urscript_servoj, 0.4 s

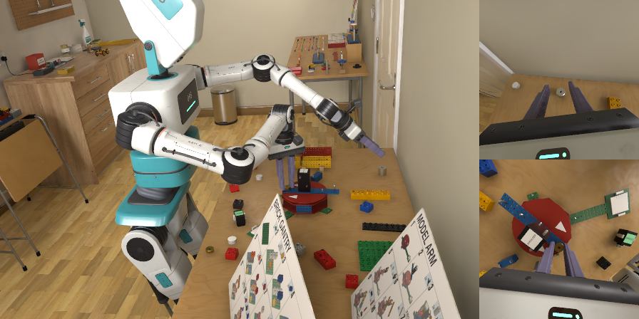R joints 70 9 -76 87 -110 99 135, 441 11 871, 0 0 -100, -88 -48 0, 24. L joints 96 16 -125 60 -118 46 83, 759 209 903, 68 19 -70, 26 -96 0, 49. Torso joints 364. Base. Camera 589 -1322 1607, -20 88 -42, 98 17 -10
servoj([1.2219, 0.1545, -1.3229, 1.5172, -1.9248, 1.7310, 2.3590]) # right
rq_move(207) # right
servoj([1.6704, 0.2754, -2.1886, 1.0411, -2.0518, 0.8015, 1.4451]) # left
rq_move(157) # left
set_torso([0.364])
set_base([0.000, 0.000, 0.0000])

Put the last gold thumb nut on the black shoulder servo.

servoj([1.2236, 0.1498, -1.3229, 1.5086, -1.9235, 1.7334, 2.3597]) # right
rq_move(187) # right
set_base([0.000, 0.000, 0.0001])
